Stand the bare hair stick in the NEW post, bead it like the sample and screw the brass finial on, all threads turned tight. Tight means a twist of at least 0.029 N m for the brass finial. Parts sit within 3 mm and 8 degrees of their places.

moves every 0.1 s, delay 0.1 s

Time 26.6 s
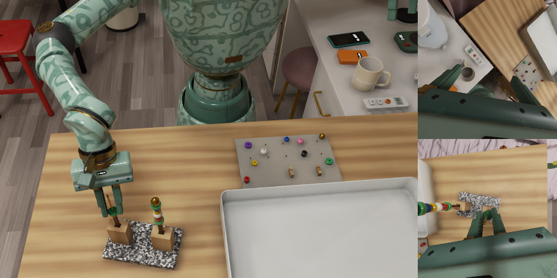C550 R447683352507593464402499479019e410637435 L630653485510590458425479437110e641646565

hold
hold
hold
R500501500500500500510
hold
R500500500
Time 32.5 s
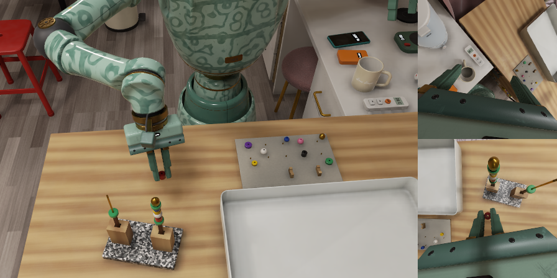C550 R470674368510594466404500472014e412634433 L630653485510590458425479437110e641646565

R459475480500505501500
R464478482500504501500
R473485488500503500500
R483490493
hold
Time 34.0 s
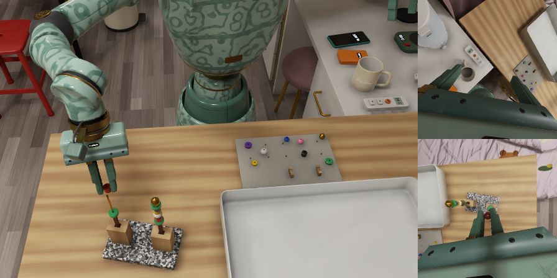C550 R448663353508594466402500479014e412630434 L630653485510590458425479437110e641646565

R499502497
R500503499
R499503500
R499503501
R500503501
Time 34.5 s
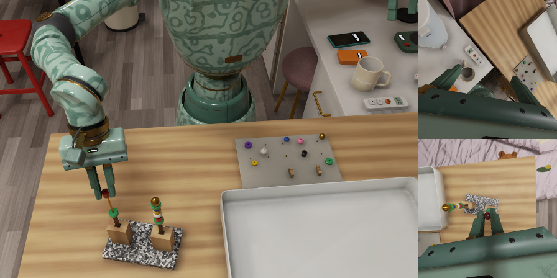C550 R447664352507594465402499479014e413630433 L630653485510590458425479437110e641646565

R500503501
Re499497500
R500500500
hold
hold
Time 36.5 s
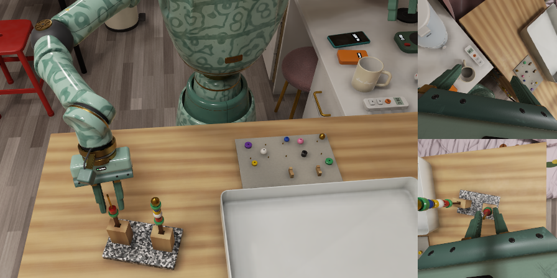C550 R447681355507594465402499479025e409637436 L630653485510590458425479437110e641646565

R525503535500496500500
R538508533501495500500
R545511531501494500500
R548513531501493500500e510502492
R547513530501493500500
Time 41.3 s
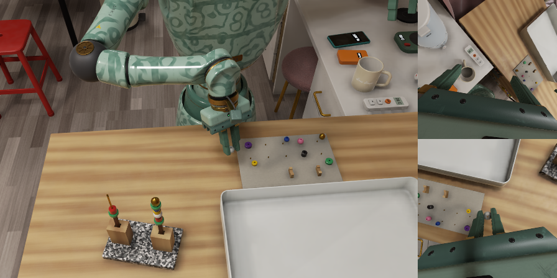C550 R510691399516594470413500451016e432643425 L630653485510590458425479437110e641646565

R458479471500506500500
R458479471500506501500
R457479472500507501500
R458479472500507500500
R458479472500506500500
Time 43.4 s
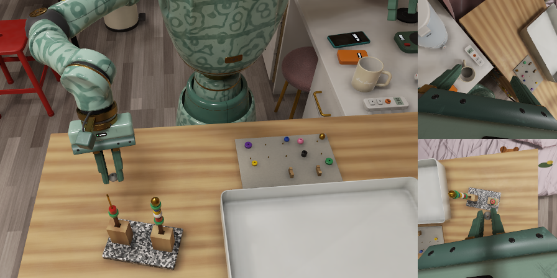C550 R450662359507594467402500479016e409630435 L630653485510590458425479437110e641646565

R495501485
R496501489
R498501494
R499502498
R499503499
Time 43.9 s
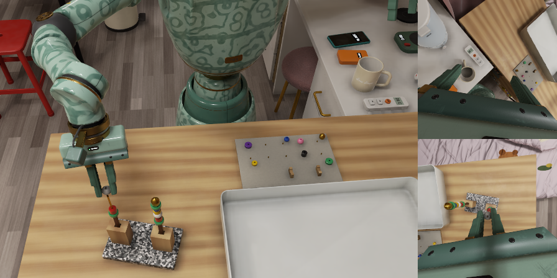C550 R448663352507594467402500479016e413630433 L630653485510590458425479437110e641646565

R499503500
R500503501
R500503501
R500503501
hold
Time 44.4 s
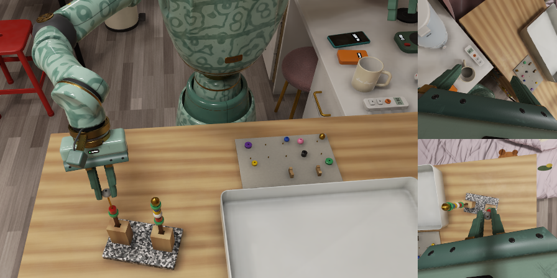C550 R447665352507594467402500479016e413631433 L630653485510590458425479437110e641646565

hold
hold
R499508500e499500500
R499516500e498503501
R499521500
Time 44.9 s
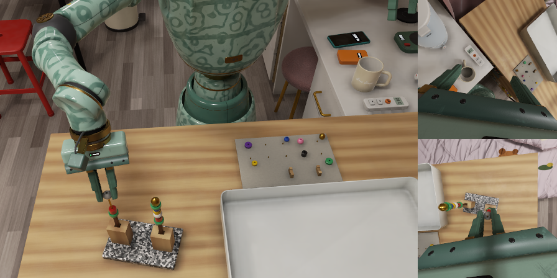C550 R447668352507594467402500479016e413631433 L630653485510590458425479437110e641646565

R500523500
R500520500
R500514500
R500506501
R500501501500500500511
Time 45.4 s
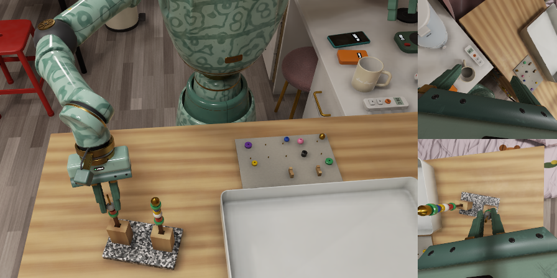C550 R447678352507594467402500479016e412635434 L630653485510590458425479437110e641646565

hold
hold
hold
R500499502
R498497511
R497495523
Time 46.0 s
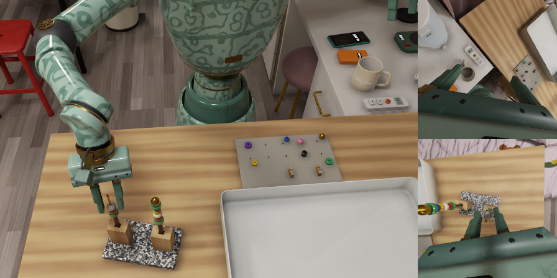C550 R447678352507594467402500479027e412635434 L630653485510590458425479437110e641646565

R505494533500499500500
R516494538500497499500
R527497540500496499500
R535499540501496500500
R539503538501496500500
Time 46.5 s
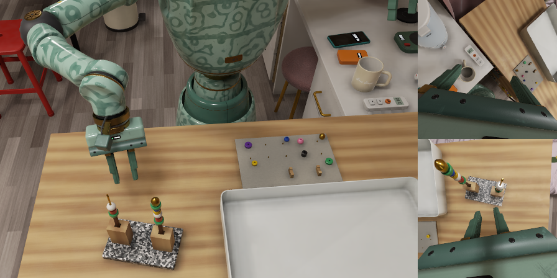C550 R455675370508594466403500475027e403634441 L630653485510590458425479437110e641646565

R542506535501496500500
R544511531501495500500e512501490
R545515527501493500500
R546518523500493499500
R546520521500494499500
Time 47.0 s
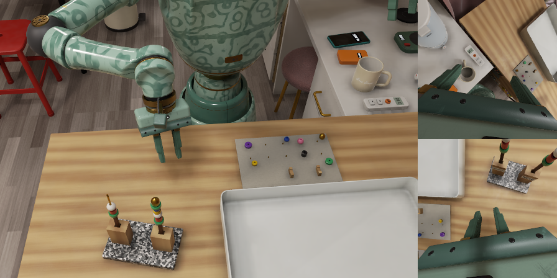C550 R478681387511594468406499466027e407635437 L630653485510590458425479437110e641646565

R546521520500494500500
R546520519500494500500
R546520520500495499500
R546521520500495499500
R545521519500494500500
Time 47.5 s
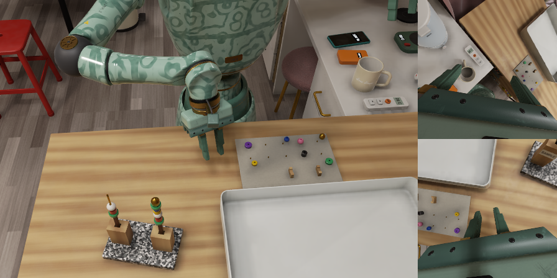C550 R503692397515594469410500457027e423642429 L630653485510590458425479437110e641646565

R545521519500494500500
R545520520500494499500
R543520519500495499500
R531520514499496500500
R517519508
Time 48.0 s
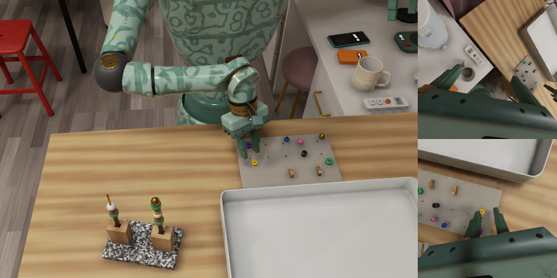C550 R526704406517594471415500448027e443650424 L630653485510590458425479437110e641646565

R507512503500499499500
hold
hold
hold
R499508500
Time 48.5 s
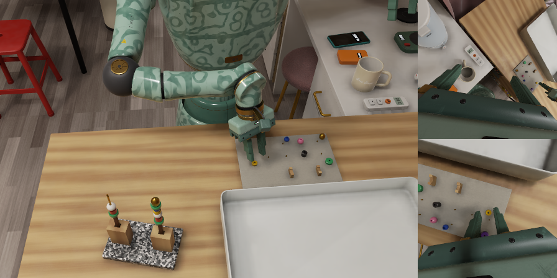C550 R529708407518594471415500447027e448653425 L630653485510590458425479437110e641646565

R499516500
R500519501
R500517501
R500510500
hold
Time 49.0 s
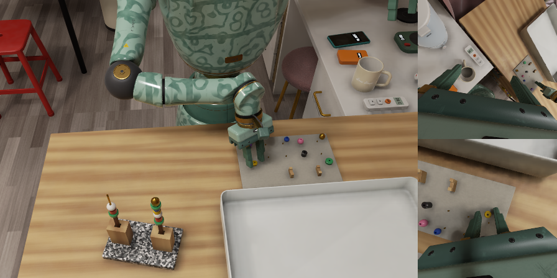C550 R529716407518594471415500447027e448657426 L630653485510590458425479437110e641646565

hold
R500499501500500500472
hold
R500499500
hold
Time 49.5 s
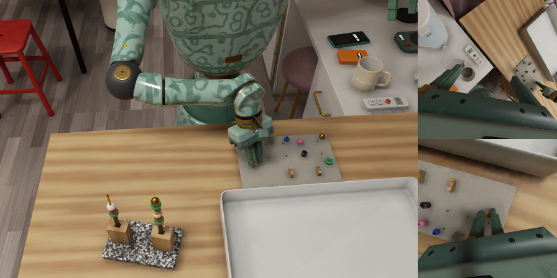C550 R529716407518594471415500447014e448658426 L630653485510590458425479437110e641646565

hold
hold
R500490500
R498480500
R492469496500501500500
R484464490500502500500
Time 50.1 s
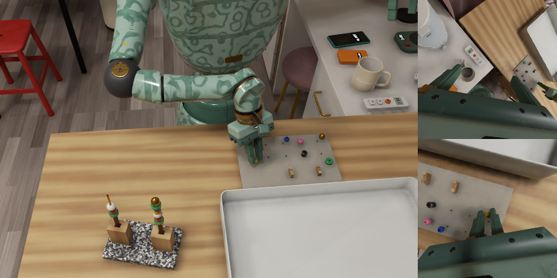C550 R529710407518594471415500447014e447656426 L630653485510590458425479437110e641646565

R472468482500504500500
R462474477500505500500
R458477474501505501500
R458477474500505501500
R458478474500506500500
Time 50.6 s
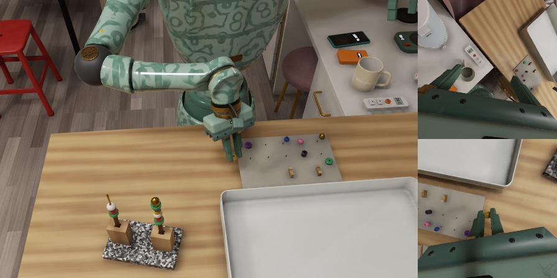C550 R511695396516594470412500453014e434646425 L630653485510590458425479437110e641646565

R457477474500506500500
R457477474500506500500
R458476474500506500500
R458477474500505501500
R457477474500505501500
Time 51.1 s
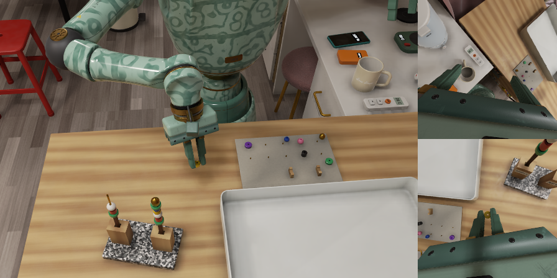C550 R489683383513594468407501463014e418638430 L630653485510590458425479437110e641646565

R457478474500506500500
R458477474500506500500
R458477474500505501500
R458477474500505501500
R459477475499506500500
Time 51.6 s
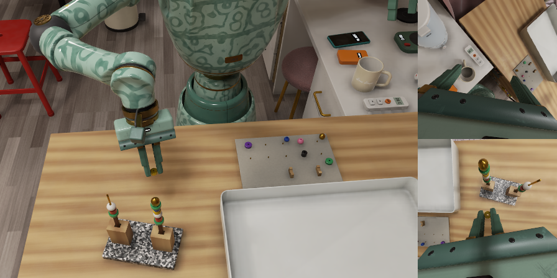C550 R466671369510594468404500472014e410633435 L630653485510590458425479437110e641646565

R463479478499505500500
R471484483500504501500
R481490489500503501500
R491495494
hold
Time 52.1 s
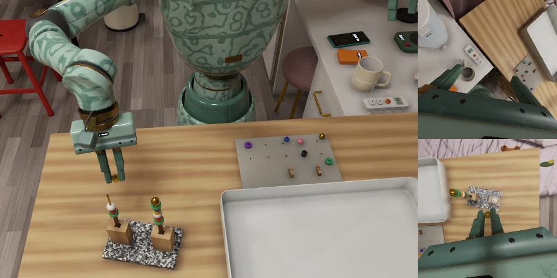C550 R450662360507594467402500479014e409630436 L630653485510590458425479437110e641646565

hold
hold
hold
R498500495
R495500489
R494500486
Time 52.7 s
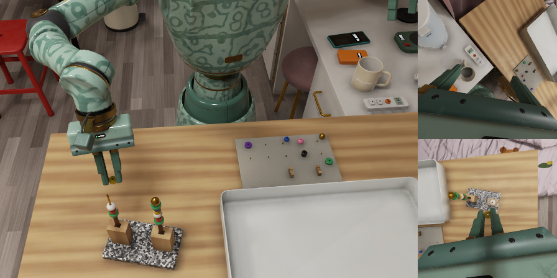C550 R449662358507594467402500479014e409630435 L630653485510590458425479437110e641646565

R495501486
R496501489
R498501494
R499502498
R499503500
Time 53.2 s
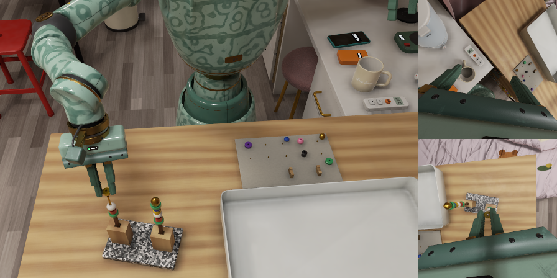C550 R447663352507594467402500479014e413630433 L630653485510590458425479437110e641646565

R499503500
R500503500
R500503501
R500503501
hold
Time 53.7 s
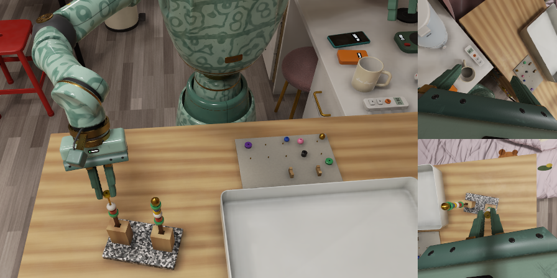C550 R447665352507594467402500479014e413631433 L630653485510590458425479437110e641646565

hold
hold
R500509500e498500501
R499518500
R499520500
R500516501
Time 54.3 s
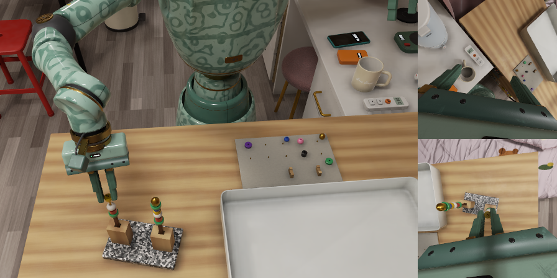C550 R447669352507594467402500479014e412632433 L630653485510590458425479437110e641646565

R500509501
R500503501500500500511
R500500500
hold
hold
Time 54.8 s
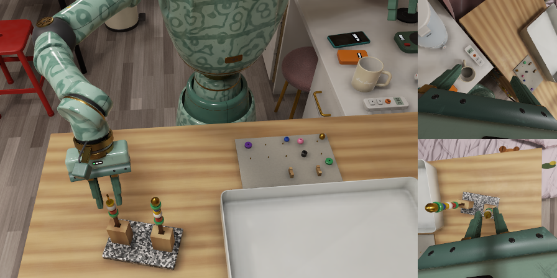C550 R447674352507594467402500479025e412634434 L630653485510590458425479437110e641646565

R499498503
R498496513
R498495523500499500500
R506498529500496500500
R519502530500491499500
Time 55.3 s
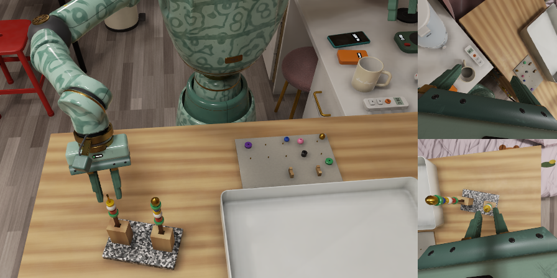C550 R447673357507594467402500478025e408634437 L630653485510590458425479437110e641646565

R534508530501486499500
R544512530501483500500
R549514531500482500500
R549514531500482500500
R549514531501482499500
